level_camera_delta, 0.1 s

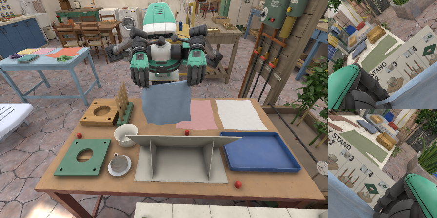R -90 349 600, 3 98 -18, 6 -18 -98, 0, tips 16 38 125, 20 51 126, 4 48 126, -12 47 121, -28 49 109. L 104 345 598, -5 98 -17, 14 17 97, 0, tips 15 -38 124, 21 -51 126, 4 -48 126, -12 -47 122, -28 -49 110. Base. Camera 696, -2 63 77, 100 3 0

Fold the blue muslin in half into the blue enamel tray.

R503500499500500500500t501516495i500491497m500495498r500500500 L503501499500500500500t501486494i499511496m500506497r500500500l500500500 B497490500
